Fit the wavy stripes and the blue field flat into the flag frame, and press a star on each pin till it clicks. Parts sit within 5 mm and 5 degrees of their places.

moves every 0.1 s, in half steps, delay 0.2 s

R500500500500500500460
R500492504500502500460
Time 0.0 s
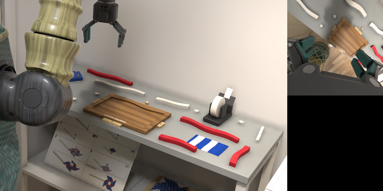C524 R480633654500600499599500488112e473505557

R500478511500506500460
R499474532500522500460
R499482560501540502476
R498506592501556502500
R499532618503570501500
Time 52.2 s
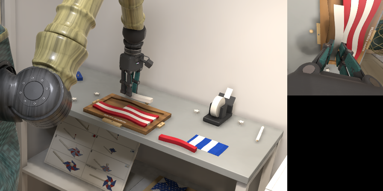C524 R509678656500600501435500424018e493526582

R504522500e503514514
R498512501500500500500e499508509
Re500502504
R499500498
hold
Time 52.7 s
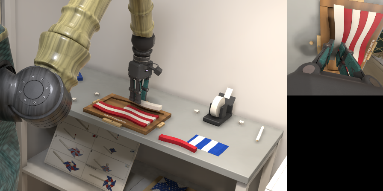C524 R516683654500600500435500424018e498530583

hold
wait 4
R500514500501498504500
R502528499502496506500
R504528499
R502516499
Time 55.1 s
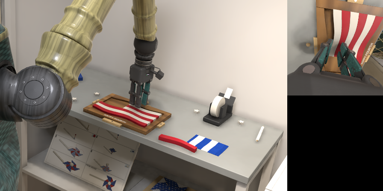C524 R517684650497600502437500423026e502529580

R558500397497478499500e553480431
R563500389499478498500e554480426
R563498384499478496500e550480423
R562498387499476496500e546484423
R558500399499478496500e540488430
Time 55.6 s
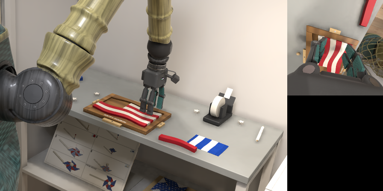C524 R531680628498600501450500413058e514522563

R549502415497482499500e531492441
R533504441497488499500e521496464
R517510466497494499500e510502488
R508514486e505506507
R503518497e501508515
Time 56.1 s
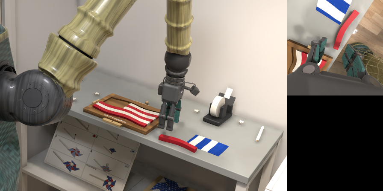C524 R545681603499600501466500406058e525519545

R500510500499500498500e500504513
Re500502504
R498498501
hold
hold
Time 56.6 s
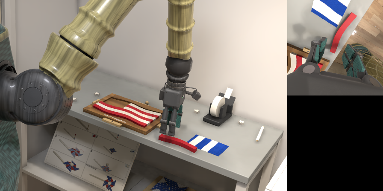C524 R546684601500600500467500406058e526521546

hold
hold
hold
hold
hold
hold
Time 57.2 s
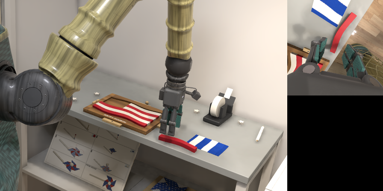C524 R546684601500600500467500406058e526521547

R498498501
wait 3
R502514499500500500479
R504530499
R502538499
R500536500
R499524498
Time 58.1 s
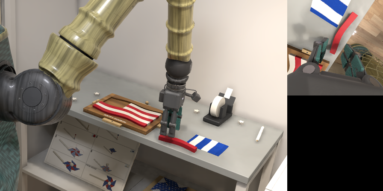C524 R546687601500600500467500406039e527523549

R500512500502500499463
hold
R497502499
hold
R497498499
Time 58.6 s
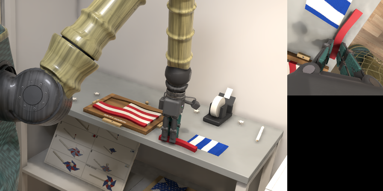C524 R547692602500600500467500406021e528526553

R498488501500498500500
R499472503500496500500
R498448507500486500500
R495434515500470500500e500474444
R491450527498448501500e518492452
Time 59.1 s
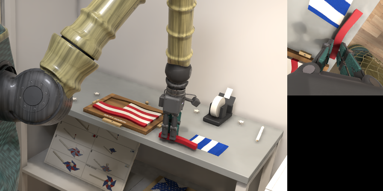C524 R546689602500600500469500405021e527524551

R489478538498430501500e536514470
R490496547500418500500e546528481
R489500549502410499500e553536482
R485500546502408499500e556540485
R483500547502410499500e557546487
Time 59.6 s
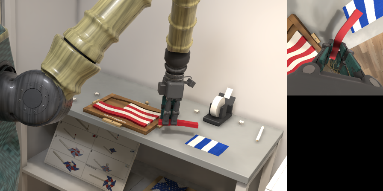C524 R544680610500600500520500402021e533524541

R484500549500410500500e556548490
R487500550500410500500e554552495
R486500548500410500500e551552498
R485500546502410499500e546554502
R485500546502410499500e540552504
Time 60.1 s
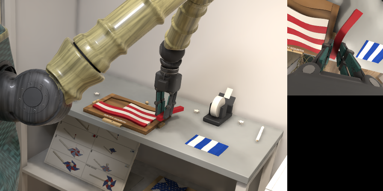C524 R540680624500600500591500458021e548536539

R488498547503410501500e536552510
R486500548501408502500e531550514
R486500548500408500500e527548520
R486500548502410499500e521546522
R485498546502412499500e515540522
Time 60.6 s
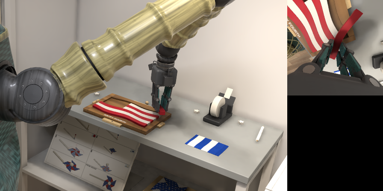C524 R537680636499600500592501540021e558550541

R488500543502418499500e511536524
R489500538502428499500e508530522
R491502527501448502500e504520518
R495504515500470500500e502514512
R498510505500486500500e503510507
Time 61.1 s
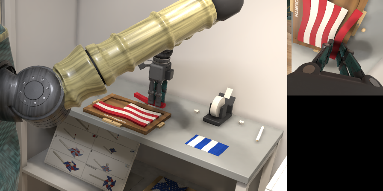C524 R534680648500600500541500591021e562561548

R498516501502496499500
R497512499
hold
hold
hold
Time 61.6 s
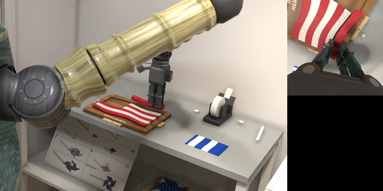C524 R534683649500600500532500595021e562563550

hold
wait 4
R501512502497502499500
R501524502
R499524503497502499500
R497512499
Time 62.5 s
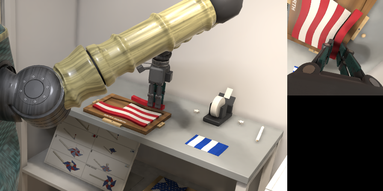C524 R534684649500600500533500595021e562563551

R496504495
R495502493
R498504494501500502500
R499506498
R501504497501500502500
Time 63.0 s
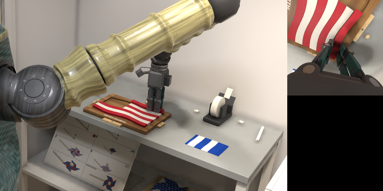C524 R533687649500600498534501594021e561564553

R503502497500500500510
R503502497502500499508
hold
R500502500
hold
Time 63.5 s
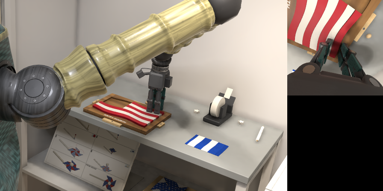C524 R534688648500600499534501594030e562564552

hold
R499490503
R495474504500502500500
R482444513500512500500e491478493
R464422529500526500529
R437434549500546500500
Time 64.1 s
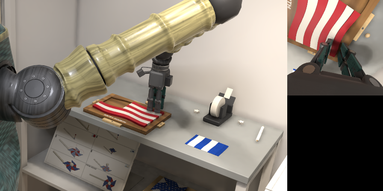C524 R534686649499600499534501594029e562563552

R415462568500562500500
R402486582500572500500e410460596
R398496586500578500500e401470601
R395498584500580500500e394474600
R393498585502580499500e388480595
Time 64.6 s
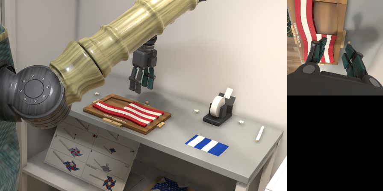C524 R516673663499600500572501569058e546552565

R393498585502580499500
R396498586502580499500
R396498586500580500500
R396500586501580502500e382510572
R396500586503580501500e383518565
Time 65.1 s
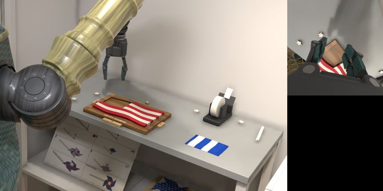C524 R488673685500600500600500502058e515547590

R398500586502578499500e379524560
R396498586502578499500e379532558
R397498584502578499500e383540553
R405500578502574499500
R419504569502564499500
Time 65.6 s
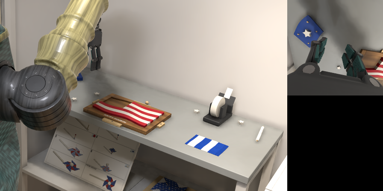C524 R459673708500600499575500434058e482553608

R443518547503544501500
R467534527503526501500
R492534512
R500524504
R501512497500500500500
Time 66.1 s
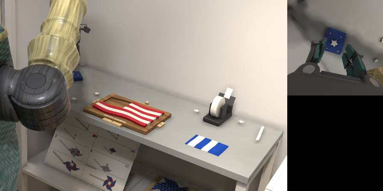C524 R440677723500600499534499406058e460565618

hold
hold
hold
hold
hold
hold
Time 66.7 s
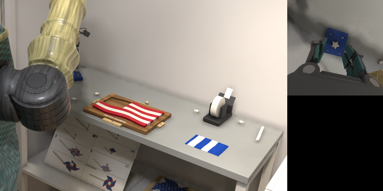C524 R440680724500600500533500406058e460567619

R500510500500500500489
R500522500
R500534500
R500536500
R499532498
R499526498
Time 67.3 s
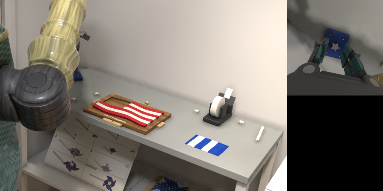C524 R440685724500600499533500406047e460569620

R499514498
R500506500502500499460
R500502500502500499460
R499500498500500500460
R500500500500500500469
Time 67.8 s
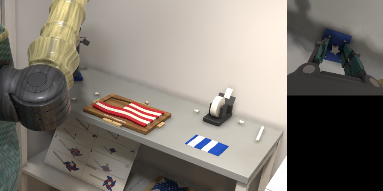C524 R440690724500600500533500406041e459572621

R500496500
R501486497500498500500
R503468497500496500500
R513440484500484500500e529456481
R529424468500466500500e547436467
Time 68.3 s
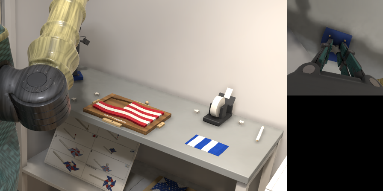C524 R440690723500600500534500406024e459572621

R550438445498442501500e572430458
R566468426498422501500
R575490416498412501500
R580498410498408501500
R580498410498406501500e623472445
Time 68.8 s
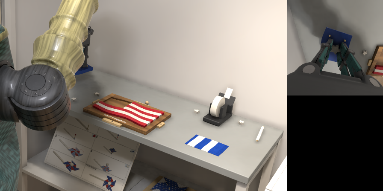C524 R450676713500600501568501427024e474556612

R580498410497404499500e626484442
R580500410497404499500
R581502410497404499500
R580500410498404501500
R580500410498406501500e619512425
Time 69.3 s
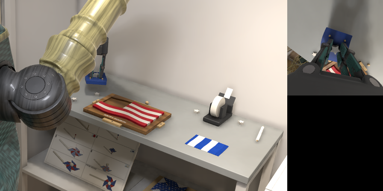C524 R474675687500600500599500515024e506548597

R575502416497412499500e610518424
R566504426497422499500e592520431
R546508446497444499500e563518453
R527516469499466498500
R512522487499484498500
